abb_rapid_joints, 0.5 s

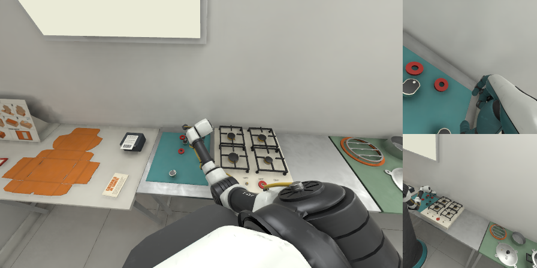R joints 22 1 76 -20 -67 35, 558 -290 93, -1 0 -100, 84 -54 -1, 35, tips 15 13 111, 15 81 112, 6 44 74, -10 40 66, -21 39 59. Torso joints 460. Base. Head -26 49. Camera 62 -37 760, 59 -29 -75, -44 -90 0
MoveAbsJ [22.0,0.6,75.8,-20.4,-67.3,35.2], vmax, fine, tool0;
g_MoveTo 34.8;
Set_thumb [15.3,12.5,110.7];
Set_index [15.1,81.0,111.7];
Set_middle [6.2,43.6,74.3];
Set_ring [-9.6,40.5,66.3];
Set_little [-21.2,39.1,59.4];
Set_torso [460.3];
Set_base [0.0,0.0,0.0];
Set_head [-25.8,48.8];

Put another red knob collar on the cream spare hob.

MoveAbsJ [37.3,0.5,45.5,-12.3,-46.7,20.6], vmax, fine, tool0;
g_MoveTo 35.0;
Set_thumb [15.0,11.8,110.9];
Set_index [15.1,80.9,111.7];
Set_middle [6.2,43.2,74.1];
Set_ring [-9.7,40.5,66.3];
Set_little [-21.0,39.0,59.4];
